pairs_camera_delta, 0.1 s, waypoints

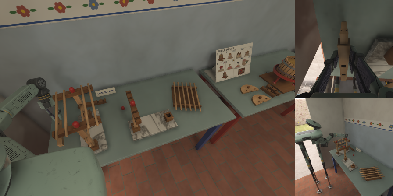R -606 131 895, 18 87 45, 89 -34 29, 25. Base. Camera 1590, 0 -64 -76

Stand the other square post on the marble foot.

position x=+7 y=-42 z=-45 rotation rx=+4.5 ry=+3.1 rz=+6.2 grip=-11 | base forward=+0 left=+0 turn_left=+0.0
